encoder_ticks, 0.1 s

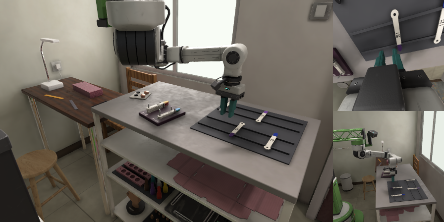R joints -38 74 91 119 -75 -97 -75, 665 -133 942, 0 1 -100, -8 -100 -1, 24. Torso joints 439. Base. Camera -81 -412 1321, 71 56 -44, 61 -79 -1
1610,2890,3084,3398,1191,942,1200,24,439,0,0,2048

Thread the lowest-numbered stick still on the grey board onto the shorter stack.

1715,2886,3064,3337,1197,944,1148,24,439,0,0,2048
